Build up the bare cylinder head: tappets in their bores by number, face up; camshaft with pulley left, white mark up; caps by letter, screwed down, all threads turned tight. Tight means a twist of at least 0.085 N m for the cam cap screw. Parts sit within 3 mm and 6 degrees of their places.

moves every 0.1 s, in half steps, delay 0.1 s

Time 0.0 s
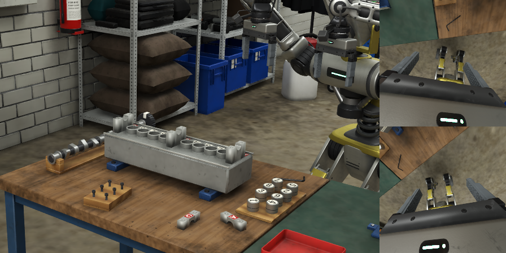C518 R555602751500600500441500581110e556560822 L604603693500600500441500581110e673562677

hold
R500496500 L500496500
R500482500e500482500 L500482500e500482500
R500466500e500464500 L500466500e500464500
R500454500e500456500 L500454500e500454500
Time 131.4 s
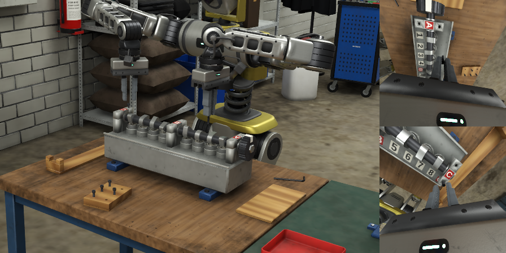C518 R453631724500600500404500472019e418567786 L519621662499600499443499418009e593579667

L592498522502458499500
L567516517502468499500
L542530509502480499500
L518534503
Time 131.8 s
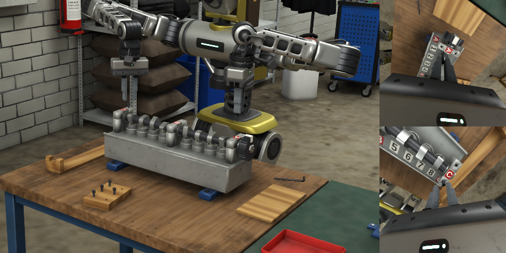C518 R453630724500600500404500473019e418567786 L537622667500600500467500406009e608584673

L506528500
L500514500
hold
L500500500
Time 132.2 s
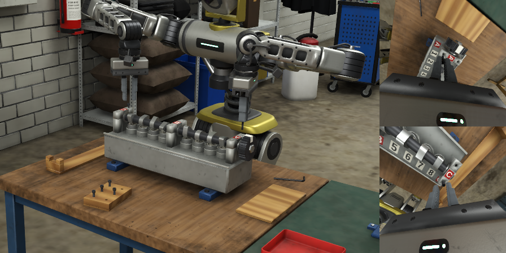C518 R453630724500600500404500473019e418567786 L538627667500600500469500405009e609585674

hold
R499504498 L499504498
R499512498 L499512498
R499518498 L499516498
R499520498 L499516498
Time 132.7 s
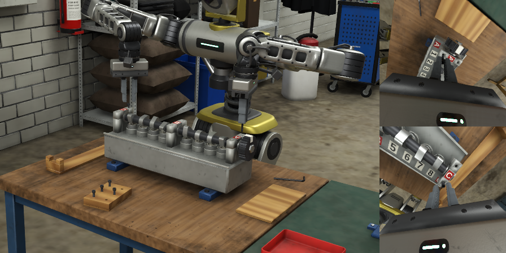C518 R453632724500600500404500473019e418567786 L538628667500600500469500405009e609585674

R499520498 L500514500
R500518500 L500512500
R500514500 L500510500
R500506500
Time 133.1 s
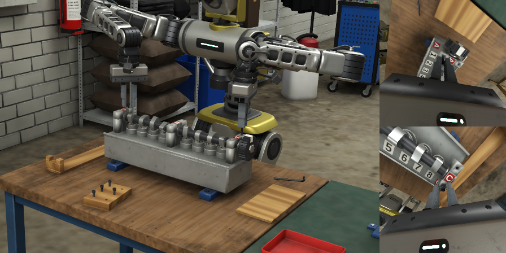C518 R452636723500600500404500472019e417570785 L538631666500600500469500405009e609586674

hold
hold
R500500500500500500482
hold
hold
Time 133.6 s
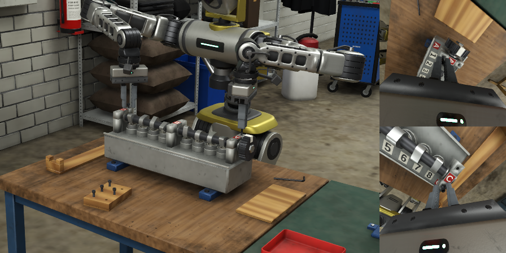C518 R452637723500600500404500472017e417570785 L538631667500600500469500405009e609586674

hold
L500504500
L500514500
R500502500 L500522500
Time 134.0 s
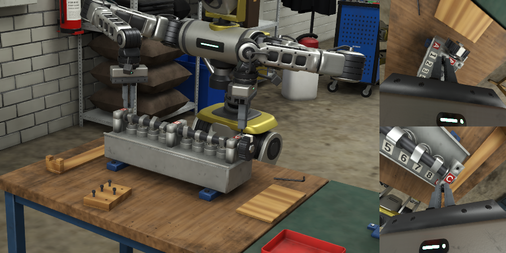C518 R452637723500600500404500472009e417570785 L538632667500600500469500405009e609586674

L500526500
R500502500500520500500 L499520498500520500500
R500502500500564500500e504488502 L499510498500564500500
R500502500500598500500 L500502500500598500500e501496502
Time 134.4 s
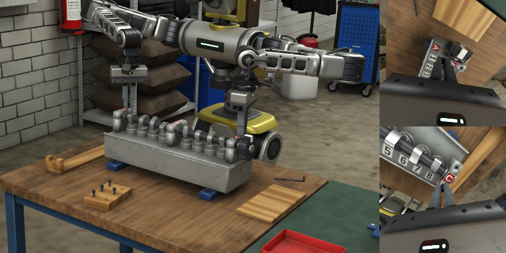C518 R452637723500600500401500484009e417570785 L538637666500600500458500409009e609587674

R500502500500610500500 L500502500500612500500
R500502500500612500500 L500502500500614500500
R500502500500612500500e507482499 L500502500500612500500
R500502500500612500500 L500502500500612500500
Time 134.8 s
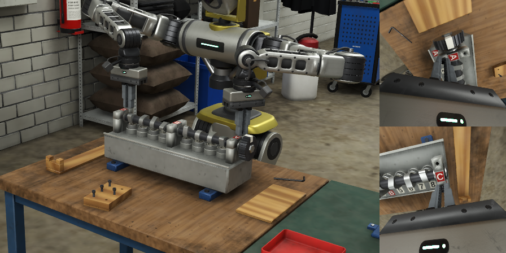C518 R452637723500600500421500561009e419566785 L538637666500600500405500469009e609587674

R500502500500612500500 L500502500500612500500
R499500498500612500500e510480499 L500502500500612500500
R499500498500612500500 L500502500500612500500
R499500498500612500500 L502502499500612500500e503494503
